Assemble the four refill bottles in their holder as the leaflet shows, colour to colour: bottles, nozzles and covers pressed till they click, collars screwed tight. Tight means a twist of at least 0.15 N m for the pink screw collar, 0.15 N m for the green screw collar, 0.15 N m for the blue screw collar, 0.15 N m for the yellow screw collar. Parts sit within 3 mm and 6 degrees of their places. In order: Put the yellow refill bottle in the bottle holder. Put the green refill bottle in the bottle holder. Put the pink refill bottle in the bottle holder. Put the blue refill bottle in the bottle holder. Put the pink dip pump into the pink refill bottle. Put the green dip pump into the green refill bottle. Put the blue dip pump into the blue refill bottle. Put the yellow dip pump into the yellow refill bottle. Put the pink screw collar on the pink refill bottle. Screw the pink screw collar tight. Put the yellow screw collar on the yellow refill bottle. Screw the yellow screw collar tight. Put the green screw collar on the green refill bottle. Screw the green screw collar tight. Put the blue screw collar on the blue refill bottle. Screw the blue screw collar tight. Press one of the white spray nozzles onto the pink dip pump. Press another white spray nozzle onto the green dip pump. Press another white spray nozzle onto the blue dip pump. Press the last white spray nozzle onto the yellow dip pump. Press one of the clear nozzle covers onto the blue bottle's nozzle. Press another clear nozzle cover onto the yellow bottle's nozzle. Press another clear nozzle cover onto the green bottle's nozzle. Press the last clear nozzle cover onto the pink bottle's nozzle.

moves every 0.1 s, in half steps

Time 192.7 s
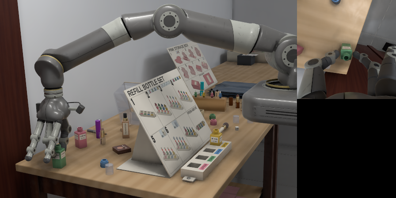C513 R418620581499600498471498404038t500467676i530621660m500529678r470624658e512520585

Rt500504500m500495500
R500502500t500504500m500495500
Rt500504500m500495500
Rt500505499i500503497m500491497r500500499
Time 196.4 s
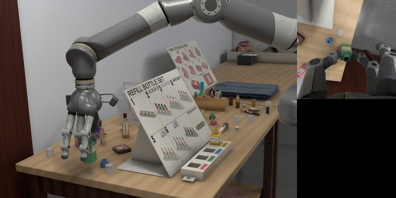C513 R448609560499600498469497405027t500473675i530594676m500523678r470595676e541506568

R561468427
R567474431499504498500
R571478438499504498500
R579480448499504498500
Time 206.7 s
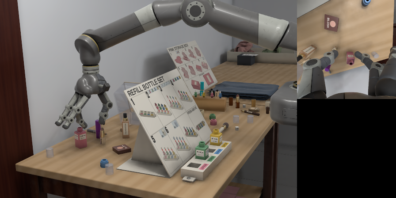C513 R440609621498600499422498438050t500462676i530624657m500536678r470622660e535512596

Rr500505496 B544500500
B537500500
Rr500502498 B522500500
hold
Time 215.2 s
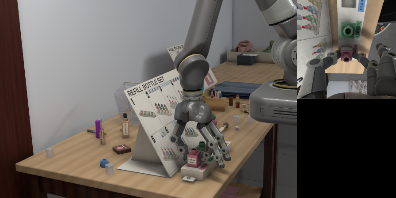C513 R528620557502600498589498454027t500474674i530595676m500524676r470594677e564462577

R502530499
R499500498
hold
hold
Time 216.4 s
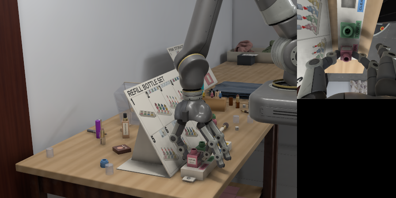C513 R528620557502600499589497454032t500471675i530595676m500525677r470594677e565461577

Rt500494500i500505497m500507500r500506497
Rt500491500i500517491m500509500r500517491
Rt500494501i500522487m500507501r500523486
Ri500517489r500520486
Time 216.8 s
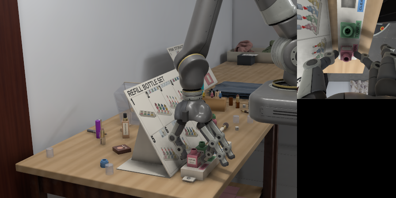C513 R528620557502600499589497454047t500463675i530610668m500534677r470609669e565461577

R500488500i500511492r500513490
R500466500i500508493m500501500r500508493
R503440501500502500500i500506495r500505496
R501416504500504500500i500504496
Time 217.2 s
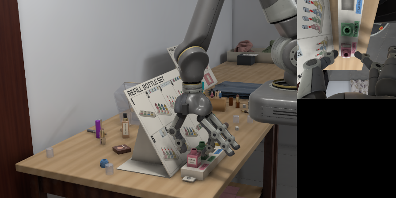C513 R528612557502600499588498453050t500462676i530622659m500535678r470623658e573458578

R498404507500508500500
R497400514500512500500
R496402523501514497500i500505496
R493404532501514497500i500505496
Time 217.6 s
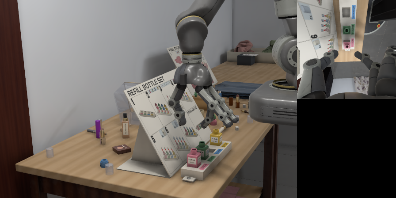C513 R528590560501600499584498446050t500462676i530620661m500535678r470624657e594452579

R492410541500516500500
R490414548500518500500
R489418557501520497500
R488422566501522497500
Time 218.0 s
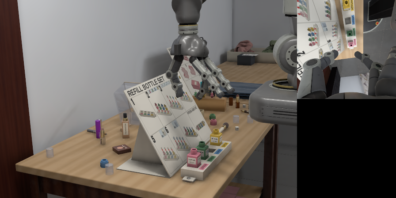C513 R526571570501600498576498435050t500462676i530625657m500535678r470624657e609450578

R488428572499522498500
R488434579500524500500
R488440583502524499500
R491446586501524497500
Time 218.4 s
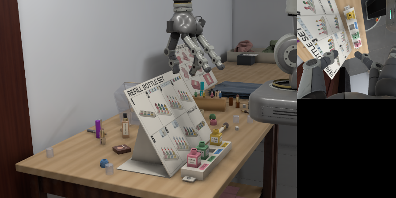C513 R524557585501600497565498424050t500462676i530625657m500535678r470624657e614451578

R490452591502526499500
R492458594502526499500
R494464594502524499500
R496468595502526499500
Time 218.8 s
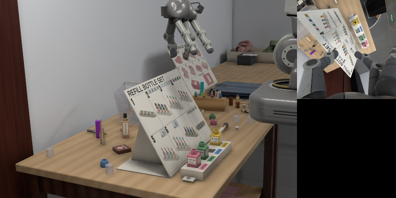C513 R521546608501600497548497412050t500462676i530625657m500535678r470624657e611450580

R499470596502526499500
R499476598502526499500
R500480600500526500500
R502484599500526500500
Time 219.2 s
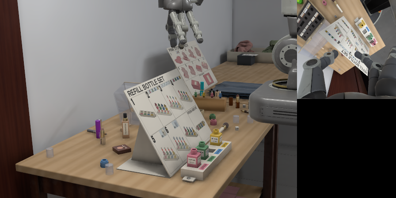C513 R521540627501600497531497405050t500462676i530625657m500535678r470624657e605451584

R506488600502528499500
R509494601502528499500
R509498601502526499500
R513502600503526501500
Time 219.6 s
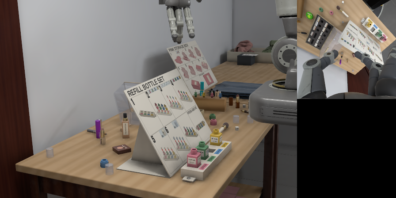C513 R523538652501600497508497400050t500462676i530625657m500535678r470624657e596452591

R515506599503528501500
R516512598500528500500
R518518598500528500500
R522524596503528501500
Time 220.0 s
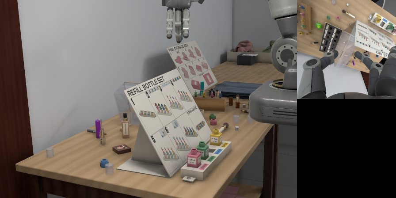C513 R526541674500600496486496401050t500462676i530625657m500535678r470624657e588455601

R524530591503530501500
R523540587503530501500
R520550580502528499500
R519558563502526499500e469522537
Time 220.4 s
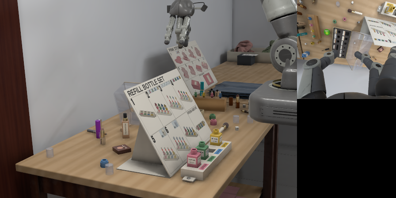C513 R532549694499600497464497407050t500462676i530625657m500535678r470624657e581460612

R515558541503522501500
R507550521503516501500
R503536508503510501500
R500518500
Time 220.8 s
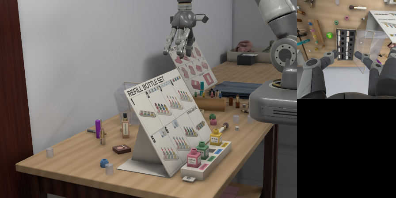C513 R534560700499600498451497413050t500462676i530625657m500535678r470624657e577463617

hold
hold
hold
B499500498
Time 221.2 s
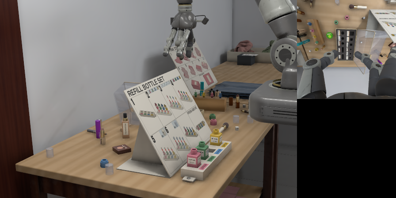C513 R534561700499600498451498413050t500462676i530625657m500535678r470624657e577463617

B495500491
B488500480
R504498500 B482501468
R505498502 B476501457
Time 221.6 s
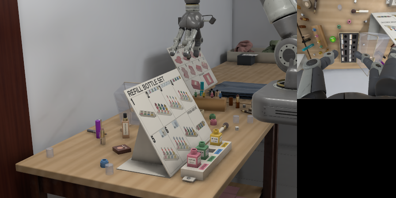C513 R545561703499600498446498416050t500462676i530625657m500535678r470624657e583463617

B471501450
R502500499 B467502443
B463502434
B460503430
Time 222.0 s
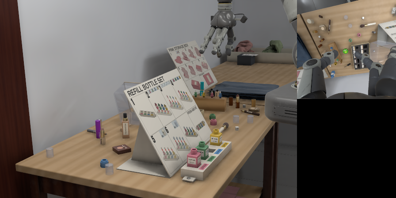C513 R582561707498600499432498426050t500462676i530625657m500535678r470624657e604463615

B458503427
R502498499500502500500 B457503426
B457503425
R501500499500500500500 B457503425
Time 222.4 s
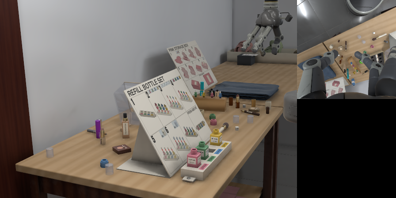C513 R630561702498600499417498445050t500462676i530625657m500535678r470624657e630463608

R500500500 B459503429
B462503434
R497500500 B466502440
B470502448
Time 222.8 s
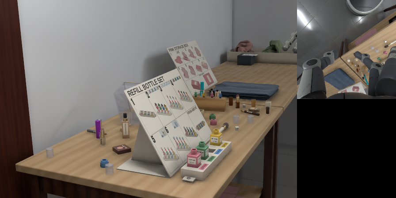C513 R671561688497600499407497463050t500462676i530625657m500535678r470624657e651463596

B474502456
R497500501 B480501466
B487501478
B493501487
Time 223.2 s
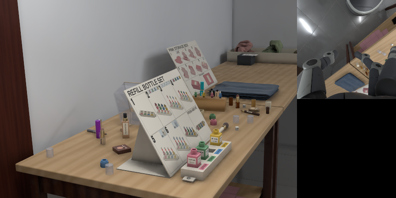C513 R691561677497600500404497474050t500462676i530625657m500535678r470624657e661463588

R497502503 B500501493
R497500501 B510501489
B521500478
R501502503 B533500464
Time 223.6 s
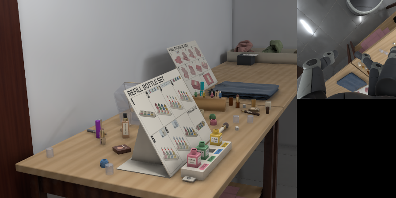C513 R693561679498600500403498477050t500462676i530625657m500535678r470624657e662463592

R506502502 B543499455
B551498447
B557497441
B561496438
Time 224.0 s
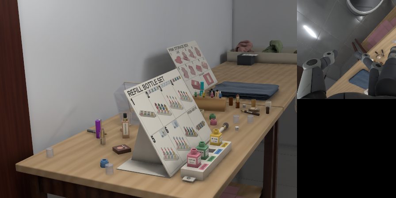C513 R712561695498600500400498491050t500462676i530625657m500535678r470624657e667463612

B563496437
B564496439
B561496441
R502500498 B557496445
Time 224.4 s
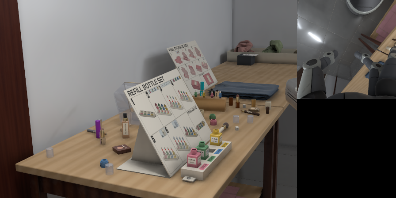C513 R737561710498600500401498510050t500462676i530625657m500535678r470624657e678463638

B550497452
R500498498 B542497461
B532498470
R498498498 B521498483
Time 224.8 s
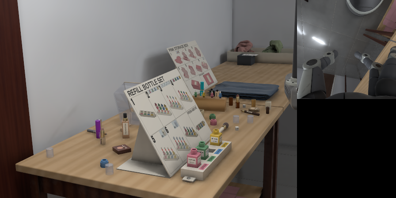C513 R757561718497600500403497523050t500462676i530625657m500535678r470624657e689463653

R496498500 B510499494
B502499503
B501499510
R500500498 B503499517
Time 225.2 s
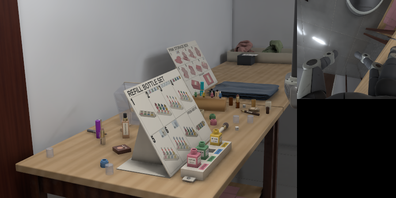C513 R757561720498600501403498523050t500462676i530625657m500535678r470624657e689463656

B505499525
R498500502500498500500 B506499533
B508499540
R498500500 B509499547
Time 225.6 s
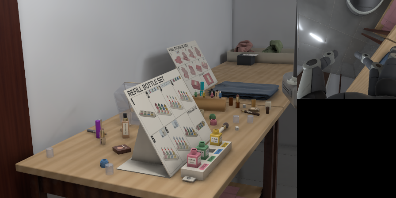C513 R746561732497600501401497513050t500462676i530625657m500535678r470624657e684463661

R498502502 B510499553
B512499559
B513500565
R500500502 B514500572
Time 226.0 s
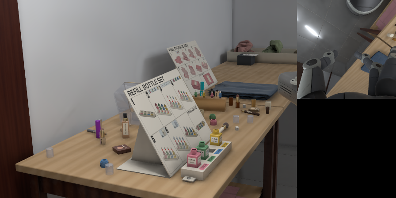C513 R726561747497600500400497498050t500462676i530625657m500535678r470624657e674463669

B514500576
B515500579
R498500499 B516500582
B517500585
